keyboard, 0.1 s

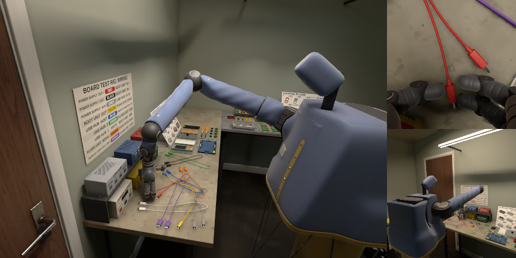R -198 735 859, 0 100 0, 28 0 -96, 17, tips 0 -21 159, 15 19 160, -15 19 160. Base. Camera 739, 2 38 92, 100 -5 0

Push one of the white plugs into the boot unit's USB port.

> r10 x2 middle 0 -1 0
